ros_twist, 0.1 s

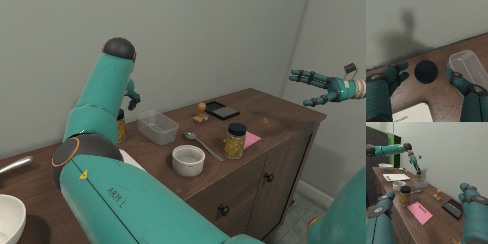R 421 -428 206, 71 70 -7, 69 -67 27, 126, tips 0 -75 146, 12 74 147, -12 74 147. L 766 21 116, 55 -19 -81, -37 -93 -2, 74, tips 0 46 146, 12 -45 147, -12 -45 147. Camera 132 330 432, 65 -61 -46, -65 -75 7

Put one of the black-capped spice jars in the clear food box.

right_twist: {linear: {x: 0.000, y: 0.000, z: 0.000}, angular: {x: 0.00, y: 0.00, z: 0.00}}
right_gripper: {position: 0.126}
right_thumb: {thumb_x: 0.000, thumb_y: 0.000, thumb_z: 0.000}
right_index: {index_x: 0.000, index_y: 0.000, index_z: 0.000}
right_middle: {middle_x: 0.000, middle_y: 0.000, middle_z: 0.000}
left_twist: {linear: {x: 0.014, y: -0.009, z: -0.068}, angular: {x: 0.00, y: 0.00, z: 0.00}}
left_gripper: {position: 0.069}
left_thumb: {thumb_x: 0.000, thumb_y: 0.017, thumb_z: 0.000}
left_index: {index_x: 0.000, index_y: 0.010, index_z: 0.000}
left_middle: {middle_x: 0.000, middle_y: 0.010, middle_z: 0.000}
